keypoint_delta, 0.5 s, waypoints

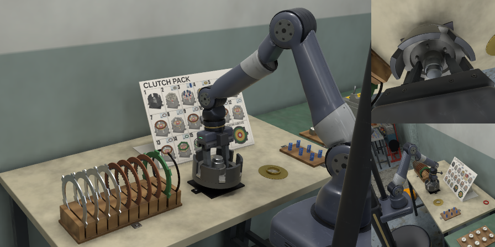R 130 684 1333, 12 98 -15, 79 0 61, 61. Base. Camera 749, 2 38 93, 100 -5 0

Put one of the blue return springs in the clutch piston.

R501485500496501497503500503
